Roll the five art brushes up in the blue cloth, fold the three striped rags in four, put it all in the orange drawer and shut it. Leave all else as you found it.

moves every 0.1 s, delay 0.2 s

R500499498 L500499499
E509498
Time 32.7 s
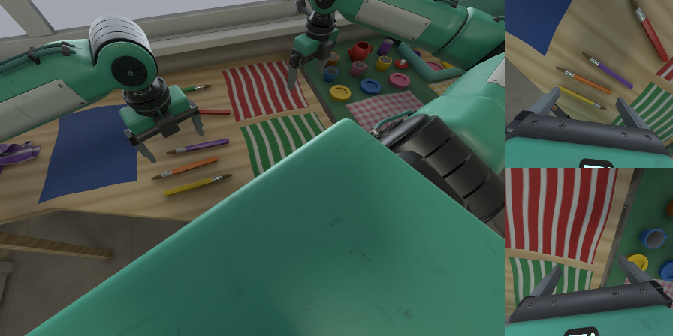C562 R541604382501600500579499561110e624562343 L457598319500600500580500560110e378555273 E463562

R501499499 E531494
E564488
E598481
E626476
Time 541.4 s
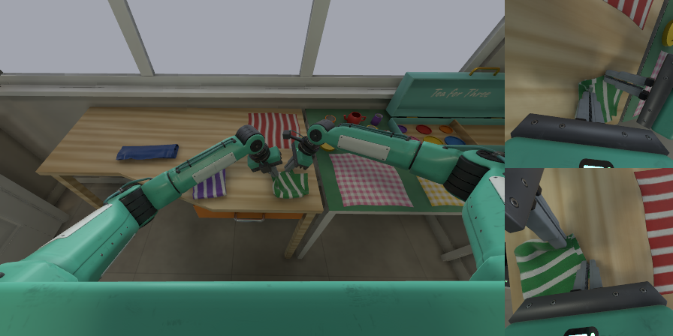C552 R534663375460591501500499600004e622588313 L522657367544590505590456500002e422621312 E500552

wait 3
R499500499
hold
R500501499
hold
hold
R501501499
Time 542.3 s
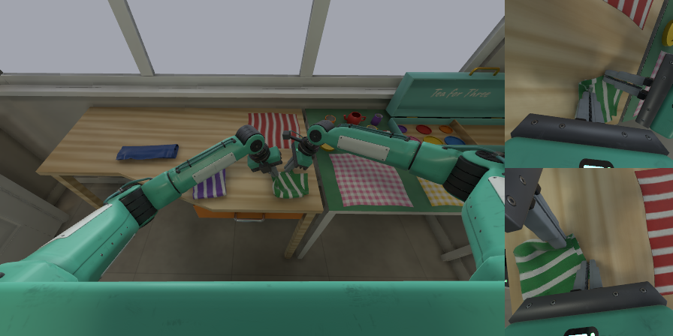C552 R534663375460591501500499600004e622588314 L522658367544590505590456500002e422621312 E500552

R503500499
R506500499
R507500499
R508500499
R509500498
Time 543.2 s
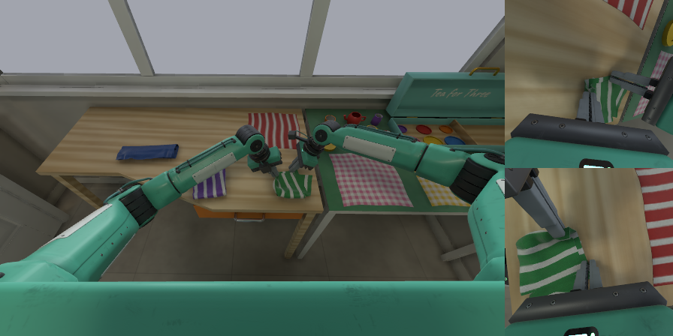C552 R540663375460591501500499600004e625587311 L522658367544590505590456500002e422621312 E500552

R507500499
R506500499
R504500499
hold
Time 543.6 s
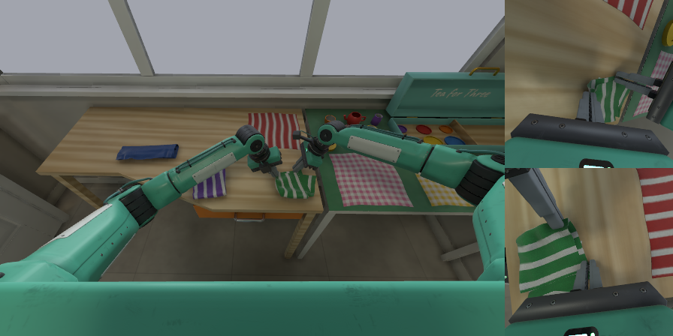C552 R543663375460591501500499600004e627587310 L522658367544590505590456500002e422621312 E500552

R501500499
hold
hold
hold
L500498499500500499500
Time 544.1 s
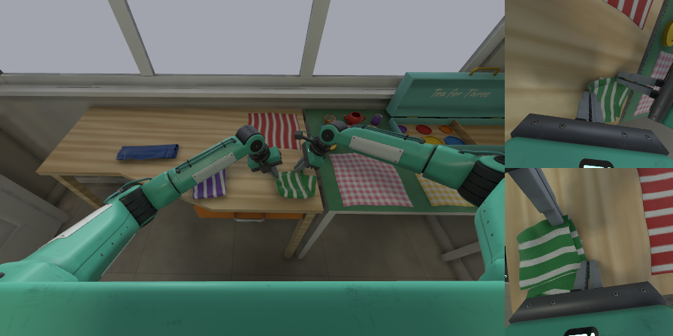C552 R544663375459591501500499600004e627587309 L522658367544590505590456501002e422621312 E500552

L501497500500500497500e499498501
L502496500500501496500
L503496500500501496500
L504496499500501497500
L505497499500501497500
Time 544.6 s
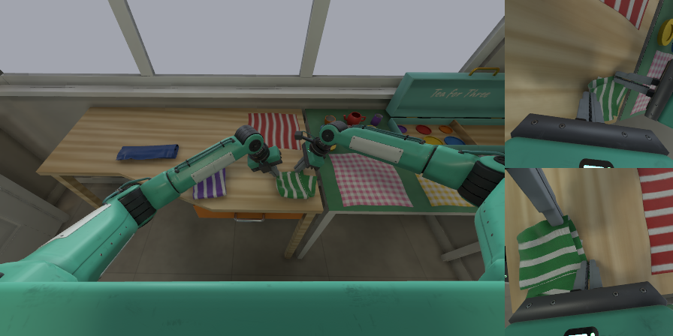C552 R544663375460591501500499600004e627587309 L523657367548588505588452500002e422621312 E500552

L506498499500501497500
L506499499500501497500
L508500499500501497500
L509500499500502497500
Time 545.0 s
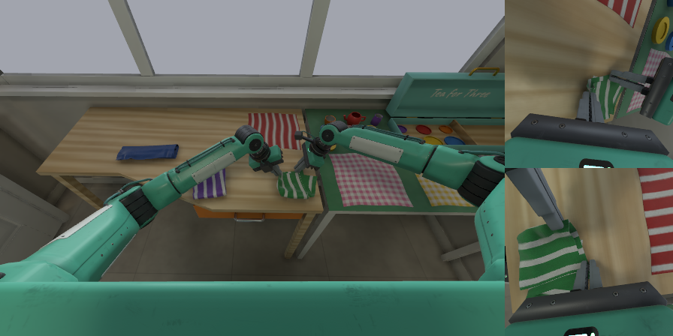C552 R544663375460591501500499600004e627587309 L526656367551586504586449499002e423622312 E500552

L510500499500502497500
L509500500500502497500
L508500500
L507500499500501498500
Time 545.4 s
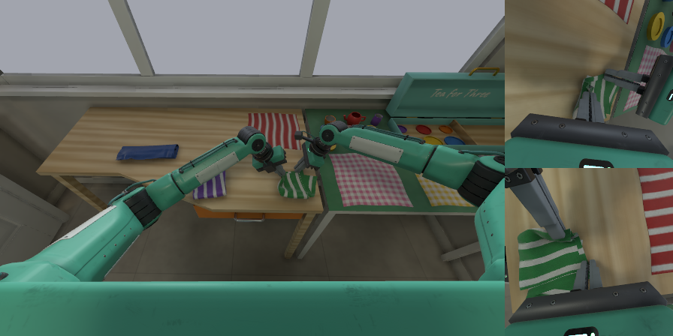C552 R544663375460591501500499600004e627587309 L530657367555584502584446496002e425623312 E500552

L506500499
L504500499500501499500
hold
hold
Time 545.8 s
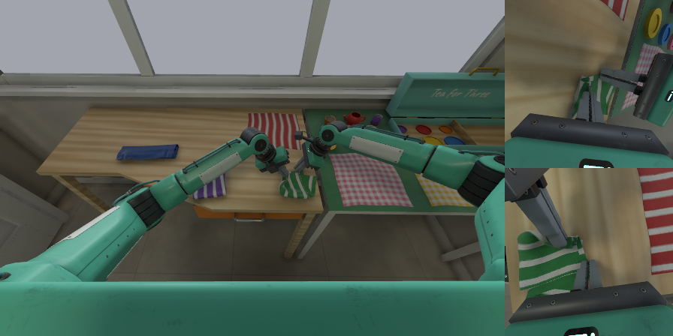C552 R544663375460591501500499600004e627587309 L533657367556583501583444496002e428623312 E500552

hold
L499501499
L500503499
L501505499
L501506500
L501507500
